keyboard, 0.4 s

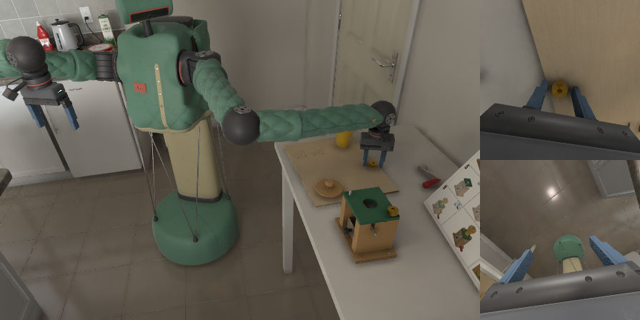R -574 463 884, 0 100 0, -97 0 25, 110. L 435 798 1037, 0 100 0, -97 0 25, 46. Base. Camera 824, -5 58 81, 100 8 0

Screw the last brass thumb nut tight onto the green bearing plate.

L> x36
